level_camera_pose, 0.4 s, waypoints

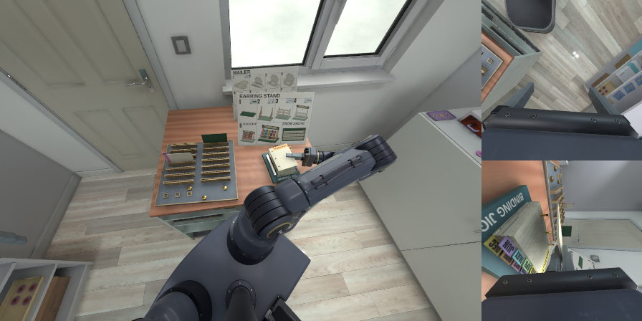R 241 661 474, -97 14 18, -15 -99 -5, 3. L -608 455 18, 0 100 0, -69 0 -72, 110. Base. Head -46 56. Camera 756, 0 83 56, 100 0 0
R560665369403514518485401495003 L348614255500600500431500428110 B500500500 E500500

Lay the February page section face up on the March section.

R561669369403513520486401496000
